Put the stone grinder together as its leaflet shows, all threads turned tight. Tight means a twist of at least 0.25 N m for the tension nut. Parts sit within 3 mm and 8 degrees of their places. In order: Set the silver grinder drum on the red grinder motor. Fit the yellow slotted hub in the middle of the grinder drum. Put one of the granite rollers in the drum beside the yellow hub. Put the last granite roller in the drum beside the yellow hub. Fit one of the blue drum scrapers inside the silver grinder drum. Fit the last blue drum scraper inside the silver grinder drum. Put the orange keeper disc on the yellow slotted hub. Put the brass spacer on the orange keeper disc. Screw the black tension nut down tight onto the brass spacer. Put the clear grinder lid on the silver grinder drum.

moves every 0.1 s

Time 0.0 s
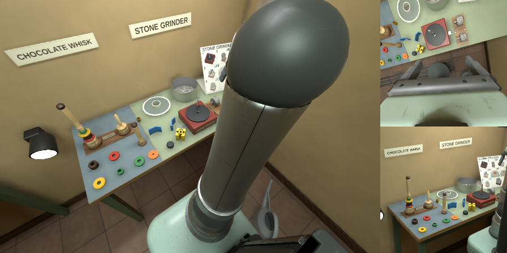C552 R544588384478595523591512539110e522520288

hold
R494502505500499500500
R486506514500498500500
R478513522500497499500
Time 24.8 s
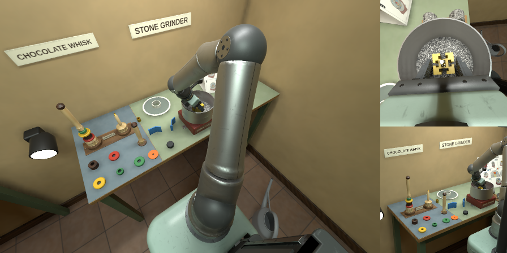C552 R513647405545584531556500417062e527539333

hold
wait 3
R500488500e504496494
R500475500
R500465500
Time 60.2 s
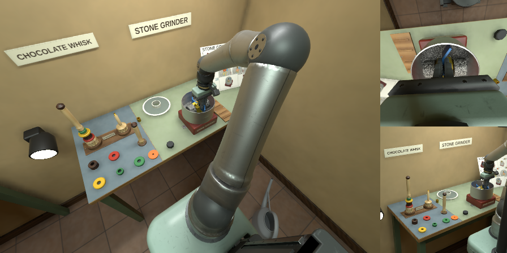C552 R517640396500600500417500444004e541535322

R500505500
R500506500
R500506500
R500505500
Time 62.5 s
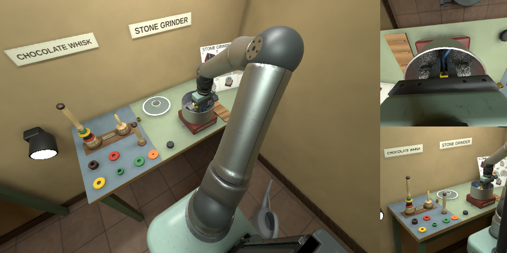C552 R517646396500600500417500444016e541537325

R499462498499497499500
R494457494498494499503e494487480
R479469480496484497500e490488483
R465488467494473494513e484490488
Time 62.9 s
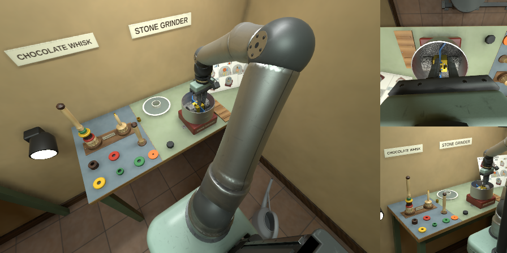C552 R513630392502600497425500434019e537531317

R458503462493465491500e481494495
R459511461493461490513e481497502
R461515465495459489500e481499505
R464517468497458488512e480501508
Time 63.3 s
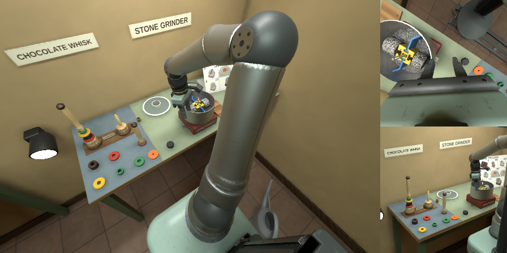C552 R495634375521598495474501404045e529529317

R466518470499458487500e478502509
R466519472501458487513e475503509
R465521473503458488500e473504509
R464522473505458488508e470505510
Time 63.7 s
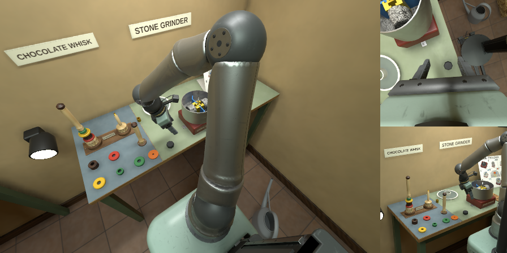C552 R479642363537591516538500408070e518530321

R462524473507458489500e466508512
R459526473508459491500e461512515
R460529473508463493500e457518518
R463531475508469495500e454523520
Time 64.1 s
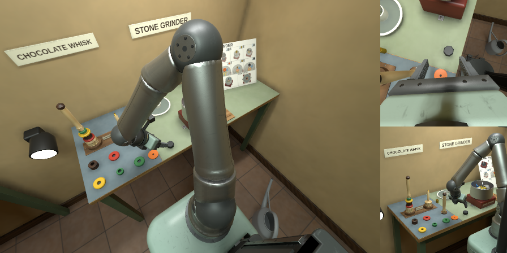C552 R462654351531582548585499447078e501536328

R472528481506478498500e461523517
R483522488504486499500e472519513
R492513495502493500500
hold
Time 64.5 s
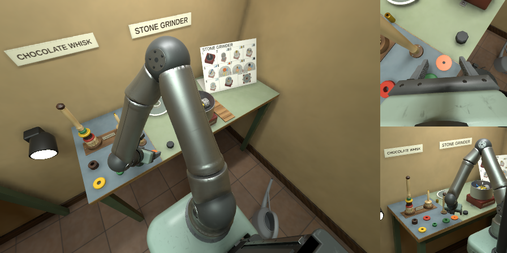C552 R453664345519578560595500469078e488544334

hold
hold
hold
hold
R501507502
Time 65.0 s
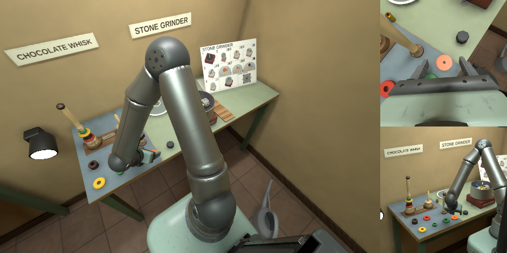C552 R453664345519578560595500469078e488544334

R501515503
R501518504
R502517504
R501513503
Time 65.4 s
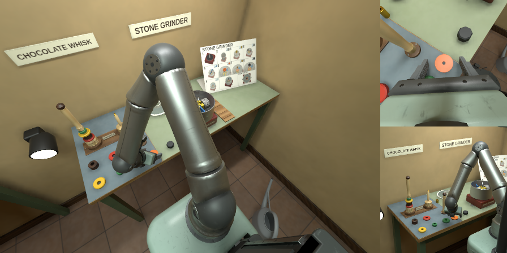C552 R454671346519578560595500469078e485550338

R500508502
R500504501
hold
R500500500
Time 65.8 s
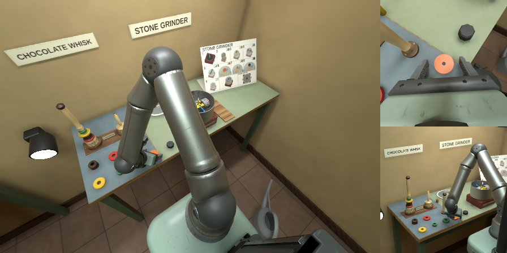C552 R454673347519578560595500469078e483552339

R500500500500500500460
R500500500500500500460
R500500500500500500460
R500500500500500500490
R500500500500500500490
R500500500500500500490
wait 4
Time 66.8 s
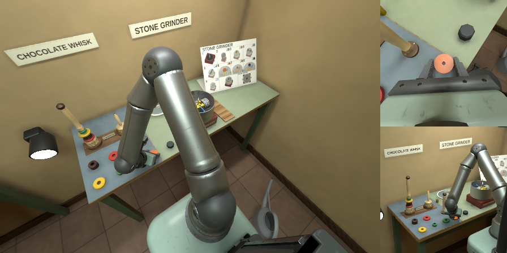C552 R454673347519578560595500469049e483552340

R503487502
R507473506e523476486
R515466514
R522465523
